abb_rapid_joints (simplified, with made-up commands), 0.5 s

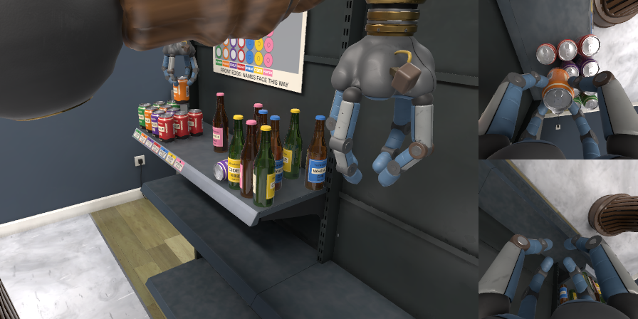R joints 94 91 -78 105 94 -101 -78, 502 -644 300, 0 0 -100, 0 100 0, 39, tips 0 -30 179, 30 0 179, 0 30 178, -29 0 178. L joints 57 103 -104 80 106 -80 55, 752 481 232, -1 -1 -100, -82 -58 2, 59, tips 0 39 178, 39 0 178, 0 -39 178, -39 0 178. Torso joints 512. Base. Camera 81 -921 502, 53 76 -38, 82 -57 1
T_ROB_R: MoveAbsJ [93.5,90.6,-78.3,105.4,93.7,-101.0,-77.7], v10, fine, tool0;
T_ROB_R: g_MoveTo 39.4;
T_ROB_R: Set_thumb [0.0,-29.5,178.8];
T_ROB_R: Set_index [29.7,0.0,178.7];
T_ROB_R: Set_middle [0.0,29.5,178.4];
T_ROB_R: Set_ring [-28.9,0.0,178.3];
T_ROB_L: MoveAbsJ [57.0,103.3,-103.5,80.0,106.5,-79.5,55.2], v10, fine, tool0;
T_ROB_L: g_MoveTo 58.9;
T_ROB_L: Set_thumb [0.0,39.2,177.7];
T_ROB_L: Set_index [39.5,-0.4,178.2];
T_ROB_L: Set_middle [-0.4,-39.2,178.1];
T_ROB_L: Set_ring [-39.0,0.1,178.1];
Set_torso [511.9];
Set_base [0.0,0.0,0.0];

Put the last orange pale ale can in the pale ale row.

T_ROB_R: MoveAbsJ [93.6,90.6,-78.3,105.4,93.8,-101.0,-77.7], v10, fine, tool0;
T_ROB_R: g_MoveTo 40.4;
T_ROB_R: Set_thumb [0.0,-29.8,178.4];
T_ROB_R: Set_index [29.3,0.0,178.5];
T_ROB_R: Set_middle [0.0,29.6,178.5];
T_ROB_R: Set_ring [-29.3,0.0,178.5];
T_ROB_L: MoveAbsJ [55.6,101.7,-104.9,67.3,106.9,-81.0,59.6], v200, fine, tool0;
T_ROB_L: g_MoveTo 44.4;
T_ROB_L: Set_thumb [0.0,12.2,164.1];
T_ROB_L: Set_index [-1.6,-0.1,155.5];
T_ROB_L: Set_middle [-0.1,1.0,155.4];
T_ROB_L: Set_ring [1.3,0.0,155.4];
Set_base [0.0,0.2,0.0];
